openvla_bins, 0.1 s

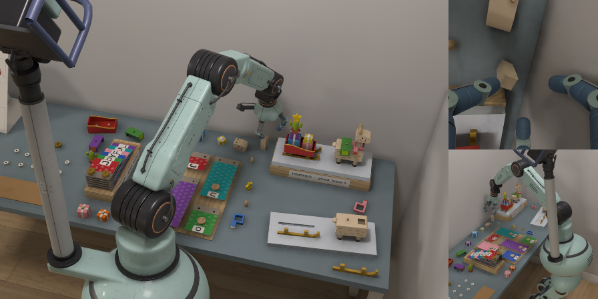R 151 -77 1891, 7 54 84, 54 -73 42, 60, tips 0 -37 147, 35 20 147, -31 18 147. Base. Camera 1354, -1 -72 -70

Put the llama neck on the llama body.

128 128 128 128 128 128 84 128 128 128 128 128 129 132 125 128 128 128 128
